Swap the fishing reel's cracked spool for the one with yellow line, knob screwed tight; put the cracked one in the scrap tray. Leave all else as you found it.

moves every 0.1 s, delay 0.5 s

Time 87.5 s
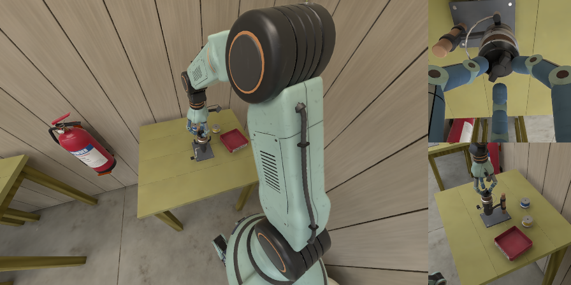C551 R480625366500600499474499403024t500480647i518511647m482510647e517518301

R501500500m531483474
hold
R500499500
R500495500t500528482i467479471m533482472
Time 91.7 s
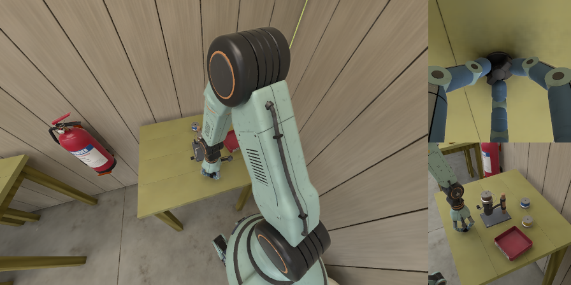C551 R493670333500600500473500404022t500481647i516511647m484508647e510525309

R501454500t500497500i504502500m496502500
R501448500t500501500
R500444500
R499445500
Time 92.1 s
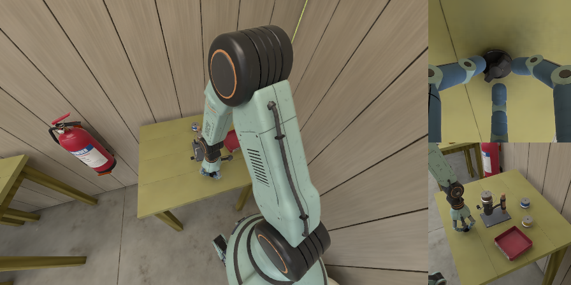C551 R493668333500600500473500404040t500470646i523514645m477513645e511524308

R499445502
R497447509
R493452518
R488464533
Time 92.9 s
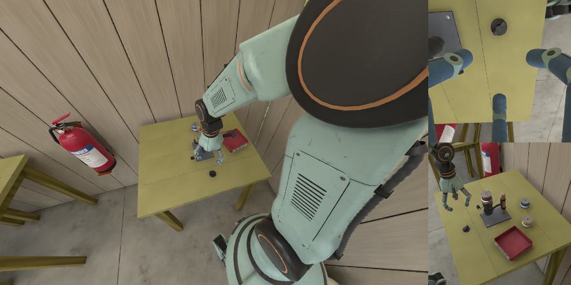C551 R493626335499600500473500404064t500459646i535520646m465520646e529507279

R487525535
R493531519501501500500
R498531506
R500526499501500500500
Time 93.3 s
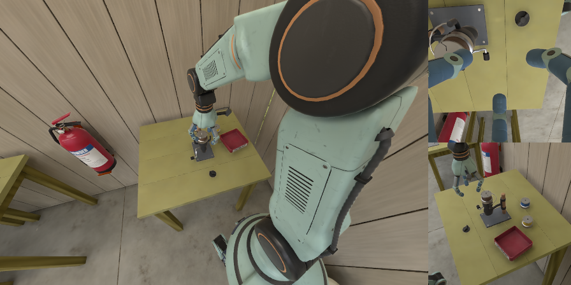C551 R485614355500600499473499404064t500459646i535520646m465520646e522512291

R500520499
R500512500
R500504500
hold
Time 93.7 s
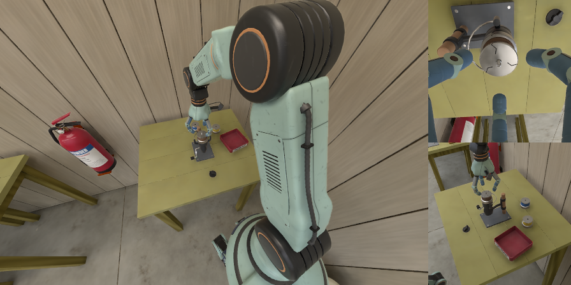C551 R480623367500600499473499404064t500459646i535520646m465520646e517518301

hold
Rt500505500i495497500m505498500
Rt500511500i490494500m510494500
Rt500511500m510494500
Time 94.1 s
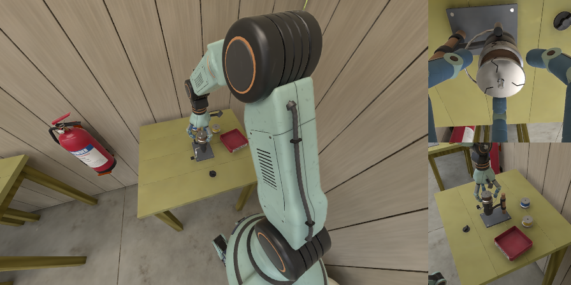C551 R480632367500600500473500404064t500459646i535520646m465520646e515520304

Rt500504499i495497499m505497499
Rt500513496i483490493m517490493
Rt500524490i470483483m530483484
R500499500t500530485i463479475m536479476
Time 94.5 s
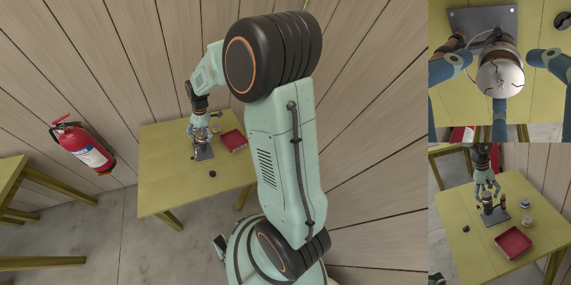C551 R480632367500600500473500404060t500462646i533519646m467519646e515520304

R500493500i463480476
R500485500t500528486i465481478m534480478
R500474499t500527487m533480479
R501465500
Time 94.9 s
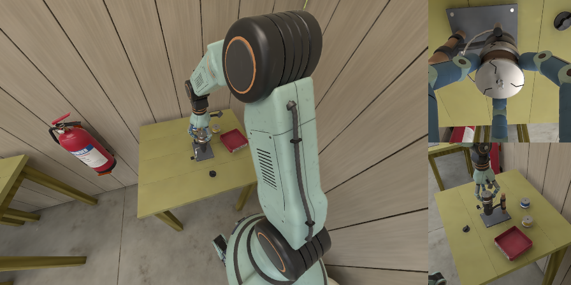C551 R480632367500600500473500404044t500470646i526515646m474515646e515520304

R508461503t500526488
R516461508500501500500
R530475515500502500500
R541492521500502500500
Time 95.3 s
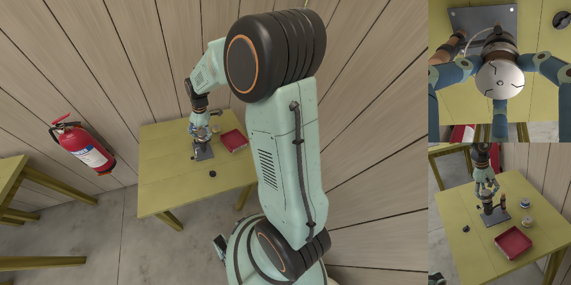C551 R480629367500600500473500404042t500471645i526515645m475515645e516519303

R546500523499503500500
R546501523500503499500i466481479m532480479
R546503522500503499500
R545508522500503500500
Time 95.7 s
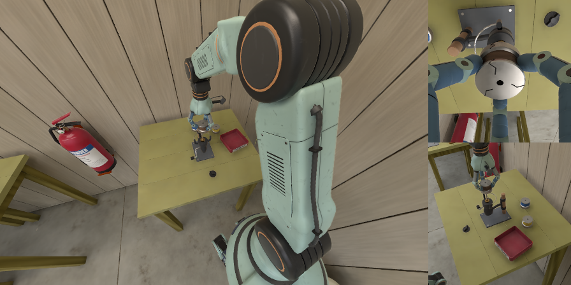C551 R484613368500600500472500404042t500471645i526515645m475515645e520515298

R541518520501503500500
R537528518501504499500
R528537514500504499500
R519544510500503499500
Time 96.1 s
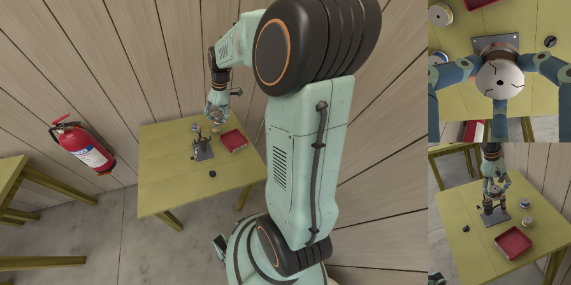C551 R502611378500600500468500405042t500471645i526515645m475515645e526516301

R510549505501503499500
R504549502501503500500
R501547500500503500500
R500544500500502500500
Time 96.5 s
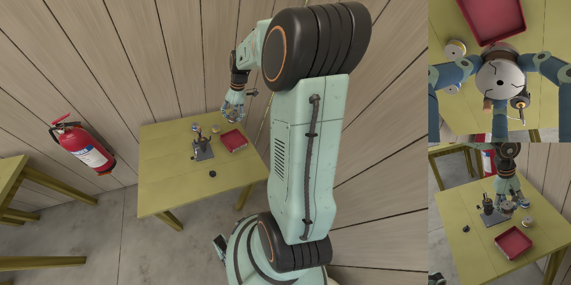C551 R521618387499600500463500407042t500471645i526515645m475515645e530519309

R499533500501501500500
R499521500501501500500
R500509500
hold
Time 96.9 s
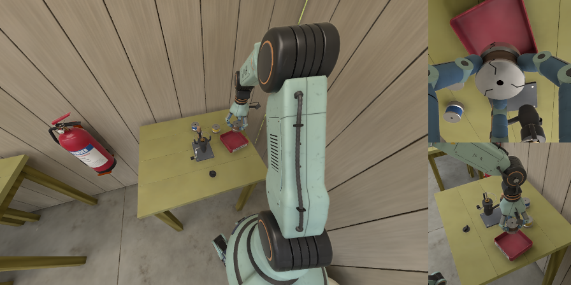C551 R526639390500600500459500409042t500471645i526515645m475515645e531527319

hold
hold
R500507502
R500515504
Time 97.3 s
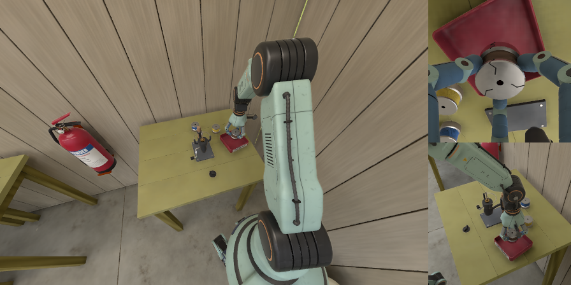C551 R526654390500600500457500410042t500471645i526515645m475515645e530533326

R500522503
R500524501
R500518500
R500511500
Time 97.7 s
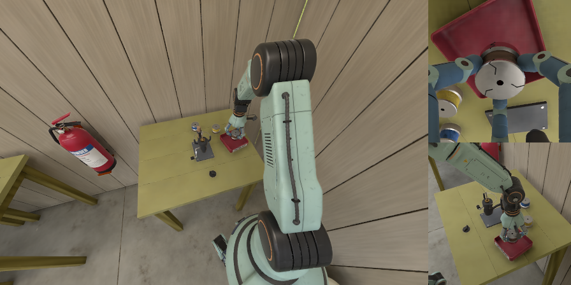C551 R526655390500600500457500410042t500471645i526515645m475515645e530533326

hold
R500501500i465482479m532479479
hold
hold
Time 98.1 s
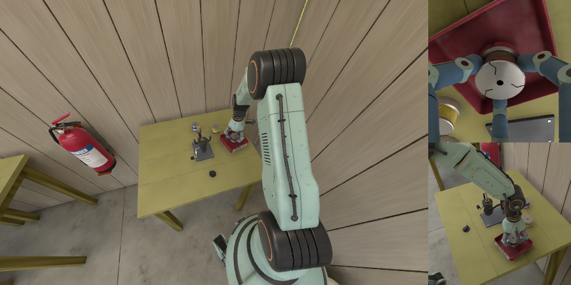C551 R526664391500600500457500410042t500471645i526515645m475515645e530538330

R500501500
R500502500
R500500500
hold
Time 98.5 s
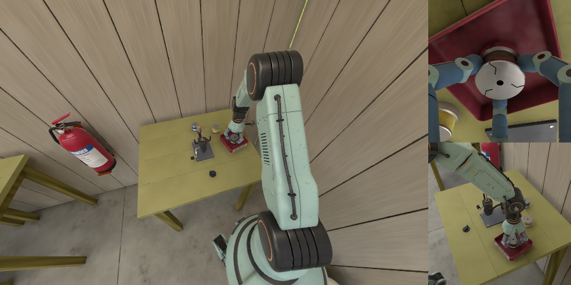C551 R526666391500600500457500410042t500471645i526515645m475515645e530540332

hold
hold
hold
hold
Rt500523489i469483482m530482482
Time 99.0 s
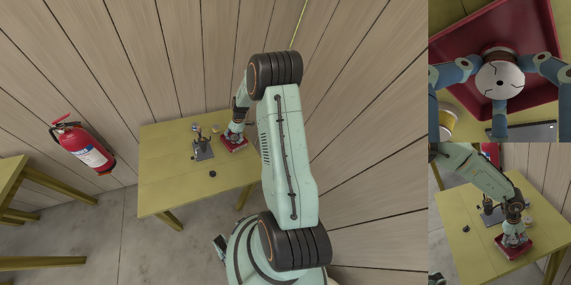C551 R526666391500600500457500410042t500471645i525515645m474515645e530540332

R500499500t500511496i485492494m515491494
Rt500499500i500500501m500500501
R500498500t500498500i502501500m498501500
R500492500t500496500i503502500m497502500
R499483501t500487501i511507500m489507500
R495471504t500483501i514508500m486508500
R489465509t500488501i511506501m489506501
R479471518m494503500
R469482527
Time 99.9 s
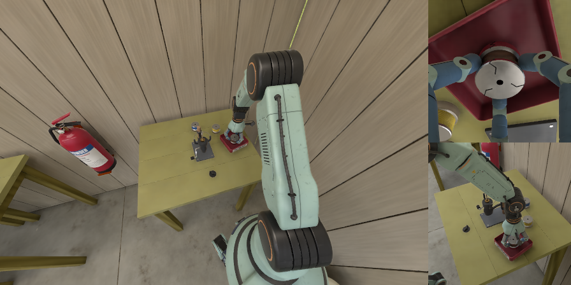C551 R526665391500600500457500410048t500469645i528516646m472516646e530539331

R463493532
R462499532
R465504530
R469508527
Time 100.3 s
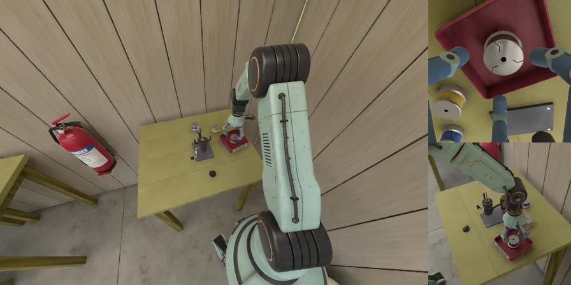C551 R523653394500600500457500410077t500453647i540523647m460523647e528535328

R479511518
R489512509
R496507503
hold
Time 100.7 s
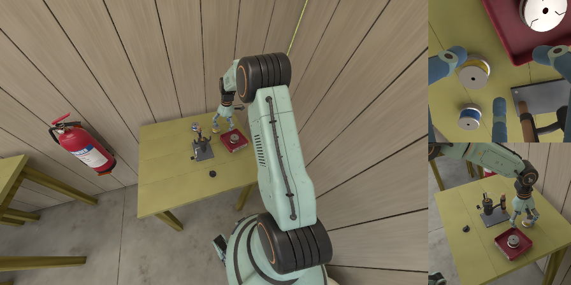C551 R507650407500600500457500410078t500453647i541524647m459524646e521546335

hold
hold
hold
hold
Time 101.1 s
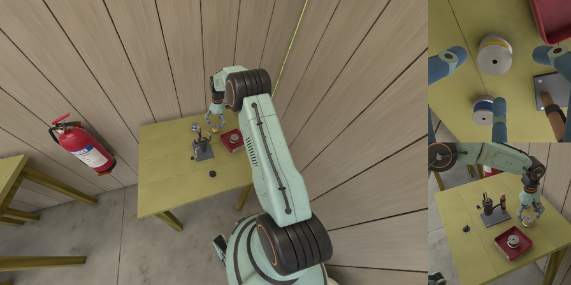C551 R499654414500600499457500410078t500453647i541524647m459524646e519553338

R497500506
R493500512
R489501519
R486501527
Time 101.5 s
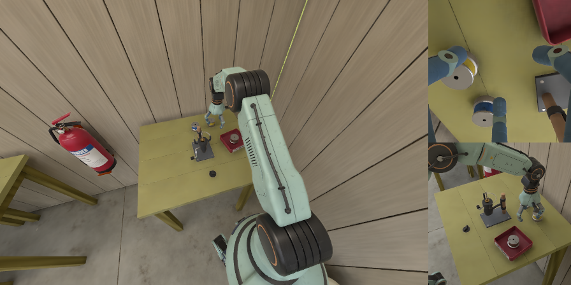C551 R499654414500600500457500410078t500453647i541524647m459524646e518554338

R485501529
R485501528
R488500522
R492500513
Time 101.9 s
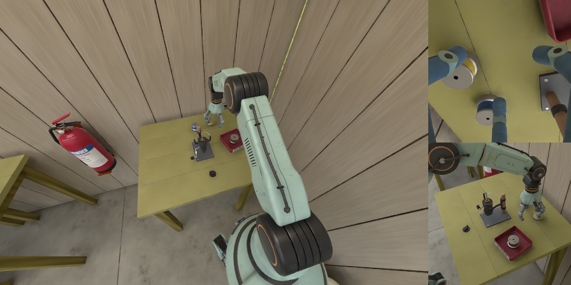C551 R496654418500600500457500410078t500453647i541524647m459524646e517560341

R496500506
hold
hold
R500500500
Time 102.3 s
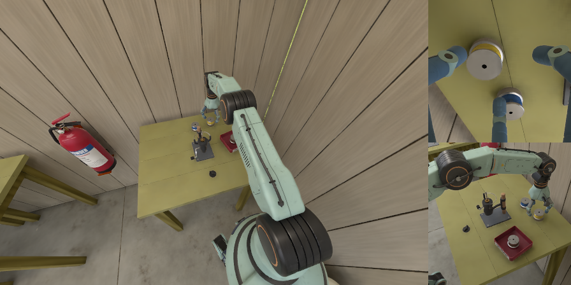C551 R490654429500600499457500410078t500453647i541524647m459524646e515583348

hold
R500501500t500506500i495497500m505497500
R499509500t500512500i490494500m510494500e499519502
R499517500t500512500i490494500m510494500e499525502
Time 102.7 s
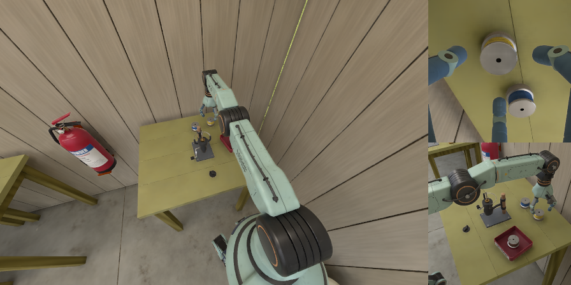C551 R489654432500600500457500410078t500453647i541524647m459524646e515591349

R500522500t500512500i489494500m510494500e498512501
R500519501t500505500i494496500m509495500e499511501
R500518500t500505500i495497500m504498500
R500515500t500504500i496497500m504498500
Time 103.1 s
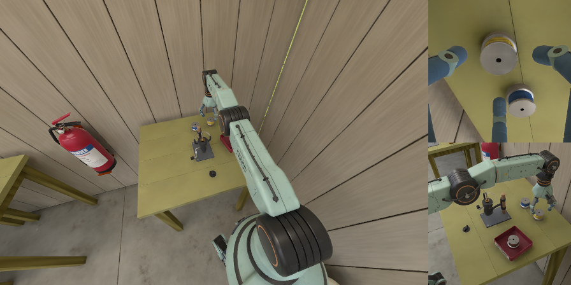C551 R489655432500600500457500410077t500454647i540523647m459523646e515591349

R500506500t500511497i487492495m512493496e498499501
Rt500520492i475485487m524486488
Rt500522489i471484483m528484484
R500501500t500519492i476487488m524487488
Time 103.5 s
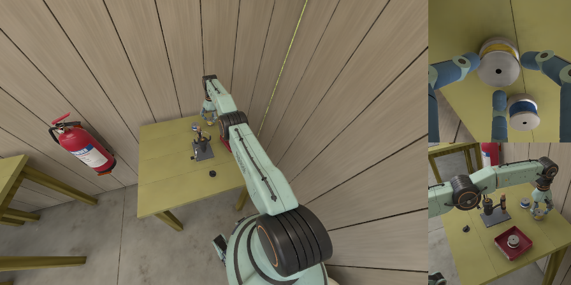C551 R488662432500600500457500410049t500468647i528517647m471516647e514599349

Rt500516493i478488489m521488490
Rt500516494i479488490
hold
R500498500i478487489m522488489
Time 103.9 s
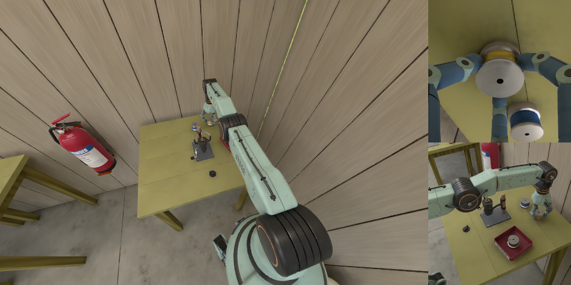C551 R488666432500600500457500410043t500471647i526515647m474515646e514600349

R500491500e499504501
R500481500e499482500
R502471494
R503462487500499500500
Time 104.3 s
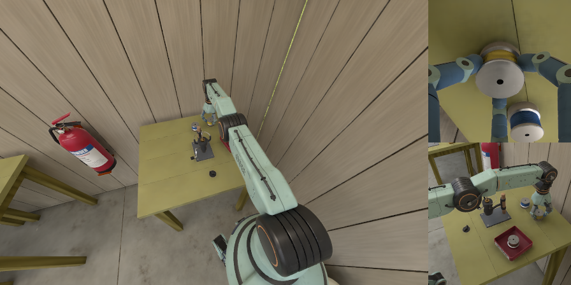C551 R488666432500600500457500410042t500471646i525515646m474515646e515600349

R505458481500498500500i478489490m522488490
R506453479500497500500
R506452477499497499500
R504453475499497499500
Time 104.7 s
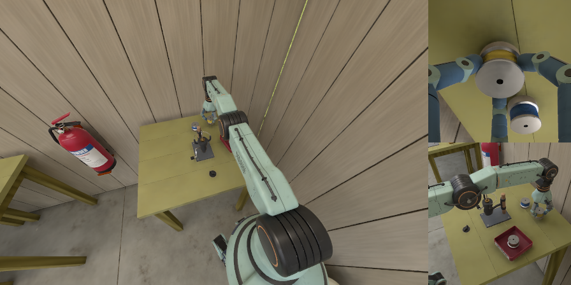C551 R488661432500600500457500410042t500471646i526515646m474515646e515597349

R502454471499497500500
R501457468499497500500
R498461464499497500500
R495467460499497500500
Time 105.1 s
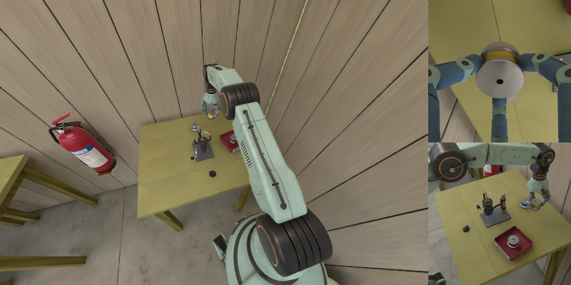C551 R491642424500600501460500409042t500471646i525515646m474515646e515565343

R491474454499497500500
R487482451499497500500
R484491450499497499500
R483497450499497499500
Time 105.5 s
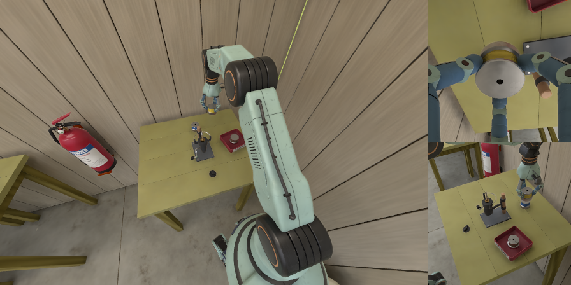C551 R492622411500600500464500407042t500471646i525515646m474515646e517543331

R483501451499497500500
R484504455
R488509468500498500500
R493514483
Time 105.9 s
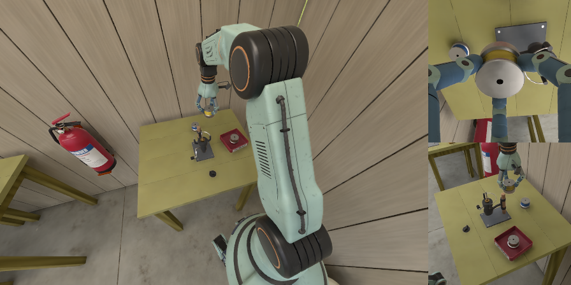C551 R488612390500600500468500405042t500471646i525515646m474515646e518526315

R497511493
hold
hold
R501502501
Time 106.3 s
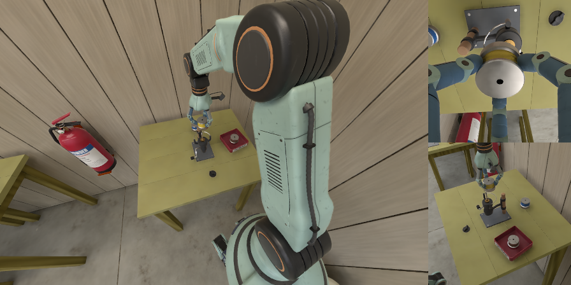C551 R481613370500600500471500404042t500471646i525515646m474515646e519517301

R502505501
R502506500
R501506500
R500507500
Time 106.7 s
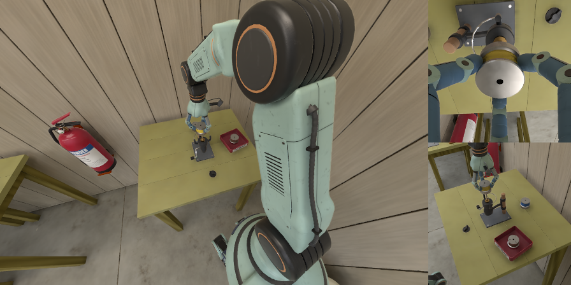C551 R480617366500600500473500404042t500471646i525515646m474515646e518516298

R500509500
R500513500
R500516500
R499517500
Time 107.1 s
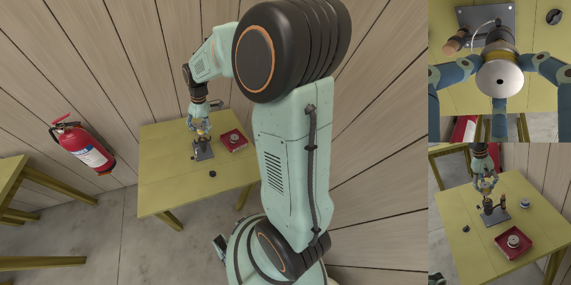C551 R481619367500600500472500404042t500471646i525515646m474515646e518516299

R500516500
R500513500
R500510499i478490490m522489490
R500507500
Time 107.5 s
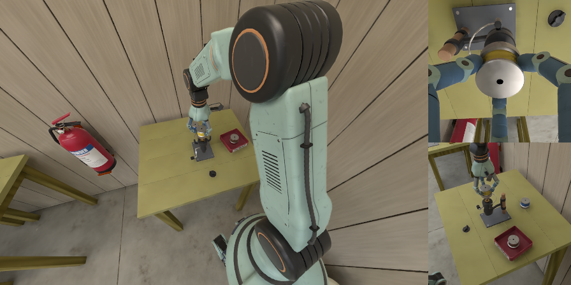C551 R481624367500600500472500404042t500471646i525515646m474515646e518517301

R500505500
hold
hold
R500503500499508500500
